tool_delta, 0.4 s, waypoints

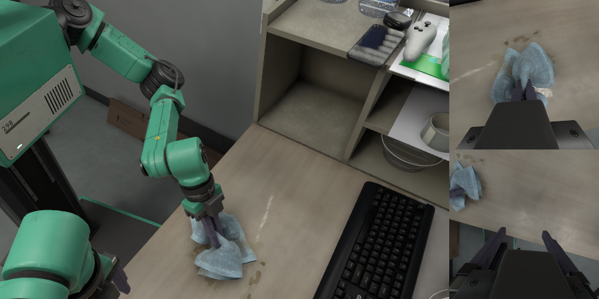R -176 556 154, 0 100 0, -37 0 -93, 80. L -12 713 358, 25 92 -30, -67 -6 -74, 6. Camera 739, 0 75 66, 100 0 0

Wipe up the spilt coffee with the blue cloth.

R500499500500500500500 L500427468503501497499
